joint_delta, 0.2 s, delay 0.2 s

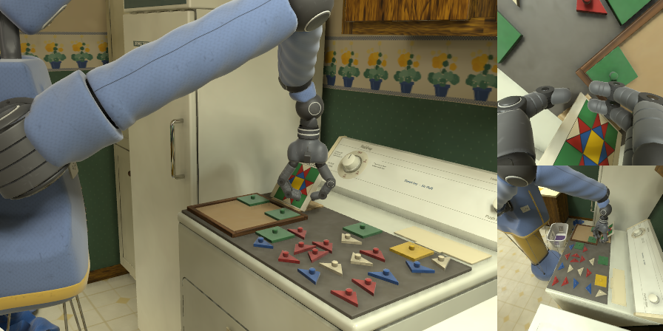R joints 120 7 -122 94 -59 28 26, 776 90 64, 0 1 -100, -87 50 1, 25, tips 0 -25 159, 15 22 160, -15 23 160. Torso joints 646. Base. Camera 153 -1168 523, 33 91 -25, 94 -33 1

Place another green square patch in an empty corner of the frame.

R505542443460511521296500t500500500i500500501m500500500 B500500500
